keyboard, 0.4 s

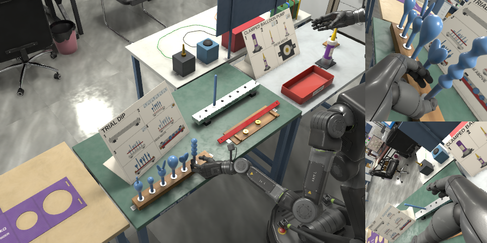R 604 880 1461, -88 19 -43, -34 38 86, 96, tips 15 -12 123, 21 106 124, 4 106 125, -13 107 122, -28 104 102. L 33 1307 1034, -53 40 75, 82 -1 58, 26, tips 15 -26 125, 24 -67 125, 6 -67 125, -10 -40 66, -22 -40 59. Base. Camera 1376, -2 71 70, 100 3 0

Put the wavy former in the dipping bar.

L> a9 f1 w10 x1
